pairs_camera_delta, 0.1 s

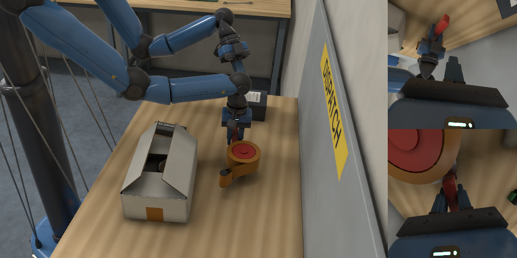R 140 39 1264, 1 80 61, -100 -6 8, 26. L 165 -172 1269, 28 96 -7, 91 -24 33, 0. Base. Camera 837, 0 -81 -59

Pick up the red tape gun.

R: position x=+1 y=-36 z=-27 rotation rx=+0.0 ry=+2.0 rz=-2.7 grip=-26 | L: position x=-1 y=+0 z=+0 grip=+1 | base forward=+0 left=+0 turn_left=+0.0
